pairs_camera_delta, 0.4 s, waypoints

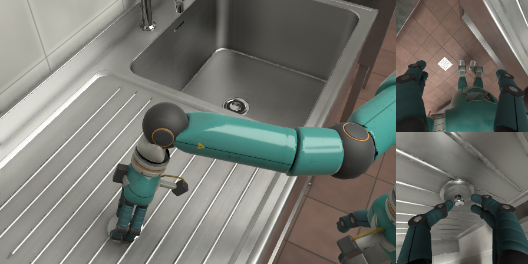R -141 166 794, -39 75 53, 12 62 -78, 32, tips 0 -25 145, 12 24 146, -12 24 146. L 235 189 581, 0 67 74, -28 -71 64, 126, tips 0 75 145, 12 -74 147, -12 -74 147. Camera 1007, 0 -67 -74

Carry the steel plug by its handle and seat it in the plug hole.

R: position x=+6 y=-6 z=+6 grip=-5 thumb thumb_x=+0 thumb_y=+4 thumb_z=-1 index index_x=+0 index_y=-3 index_z=-1 middle middle_x=+0 middle_y=-3 middle_z=-1 | L: position x=+0 y=+0 z=+0
